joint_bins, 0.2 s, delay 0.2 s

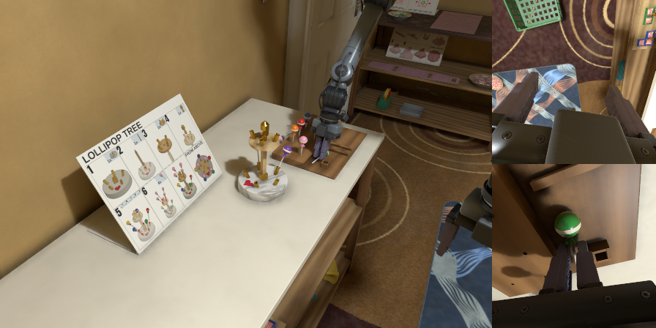R joints -43 20 -5 85 -9 -25 16, 112 -333 32, 25 4 -97, -14 99 0, 13. L joints 18 2 2 84 7 -102 -9, 535 285 309, 0 0 -100, 0 -100 0, 94. Torso joints 739. Base. Camera 1113 354 814, -56 -60 -57, -73 68 1

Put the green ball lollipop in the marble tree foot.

128 128 128 127 128 128 128 0 128 128 128 128 128 128 128 255 128 128 128 128
